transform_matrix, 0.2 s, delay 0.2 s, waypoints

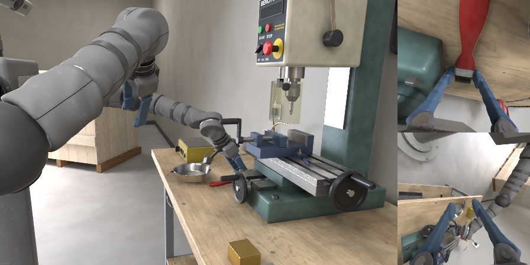R 376 -160 311, -3 70 -71, -40 64 65, 44. L 801 56 22, 56 0 -83, -8 99 -5, 50. Camera 320 -916 418, 28 94 -21, 96 -29 1
right matrix: -0.917 -0.398 -0.027 0.376 -0.300 0.644 0.703 -0.160 -0.262 0.653 -0.710 0.311; gripper: 0.044
left matrix: -0.824 -0.085 0.560 0.801 -0.101 0.995 0.002 0.056 -0.557 -0.055 -0.829 0.022; gripper: 0.050

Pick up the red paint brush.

right matrix: -0.914 -0.404 -0.029 0.376 -0.307 0.643 0.702 -0.160 -0.265 0.650 -0.712 0.311
left matrix: -0.823 -0.084 0.562 0.771 -0.098 0.995 0.006 0.046 -0.560 -0.050 -0.827 0.075; gripper: 0.025
